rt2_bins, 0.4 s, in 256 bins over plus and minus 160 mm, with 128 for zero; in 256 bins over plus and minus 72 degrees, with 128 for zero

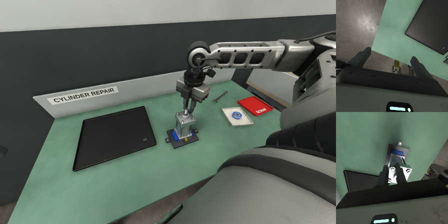R 350 -304 157, 0 0 -100, -97 -23 0, 20. L 395 257 253, 0 0 -100, 0 -100 0, 110. Base. Head -33 45. Camera 108 -44 478, 59 -39 -71, -54 -84 0

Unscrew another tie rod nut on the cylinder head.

0 125 128 128 128 128 64 209 128 128 128 128 128 128 0 128 128 128 128 128
